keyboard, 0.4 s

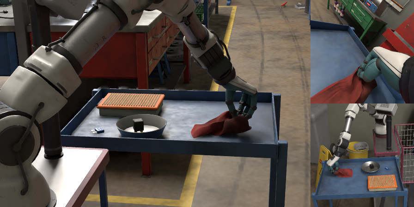R 232 535 1427, 0 100 0, 94 0 34, 0, tips 17 34 123, 20 43 123, 7 45 125, -12 47 122. Camera 576, -1 32 95, 100 3 0

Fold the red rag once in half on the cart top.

> a3 r13 s7 e1
